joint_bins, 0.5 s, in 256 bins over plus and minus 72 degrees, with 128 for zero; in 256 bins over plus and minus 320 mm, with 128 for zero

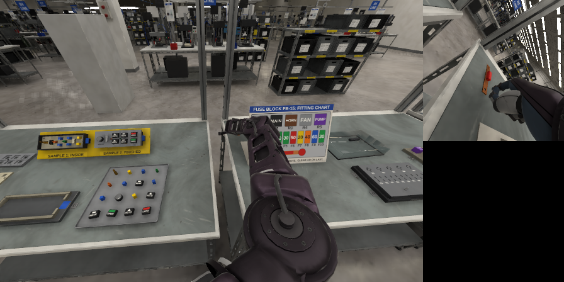R joints 76 64 -122 43 56 -43 74, 422 -691 29, -23 -29 -93, 46 -87 16, 0, tips 28 65 79, 23 88 104, 4 34 54, -8 32 49, -19 31 45. Torso joints 759. Base. Head -49 41. Camera 106 -67 588, 50 -56 -66, -75 -66 0

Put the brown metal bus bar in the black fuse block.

127 127 128 126 129 129 128 0 128 128 128 128 128 128 128 128 128 128 128 128 128 128 128 128 128 128 128 128 128
